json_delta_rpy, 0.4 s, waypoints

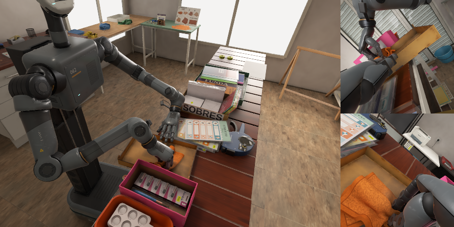R 555 -158 973, 1 1 -100, 100 -5 1, 3, tips 18 33 123, 24 54 126, 6 51 126, -13 47 120. L 510 63 919, 4 -34 -94, -4 94 -35, 30, tips 58 -103 74, 34 -145 94, 6 -154 100, -22 -144 97. Base. Camera 685 -645 1662, -18 76 -63, 96 27 4

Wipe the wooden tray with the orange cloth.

{"right": {"position": {"x": 77.7, "y": -5.3, "z": -3.1}, "rotation": {"roll": 0.0, "pitch": -0.2, "yaw": 0.0}, "grip": 0.00, "thumb": {"thumb_x": 2.9, "thumb_y": 33.4, "thumb_z": -15.4}, "index": {"index_x": -2.4, "index_y": -24.8, "index_z": -11.6}, "middle": {"middle_x": 0.0, "middle_y": -12.7, "middle_z": -6.6}, "ring": {"ring_x": 0.3, "ring_y": 1.6, "ring_z": 0.2}}, "left": {"position": {"x": 1.4, "y": 4.3, "z": -9.6}, "rotation": {"roll": 1.8, "pitch": 1.1, "yaw": 0.6}, "grip": 0.27, "thumb": {"thumb_x": 0.3, "thumb_y": 0.1, "thumb_z": 0.1}, "index": {"index_x": -1.0, "index_y": 5.9, "index_z": 6.9}, "middle": {"middle_x": 0.0, "middle_y": 1.4, "middle_z": 1.7}, "ring": {"ring_x": 1.2, "ring_y": 8.2, "ring_z": 8.6}}}
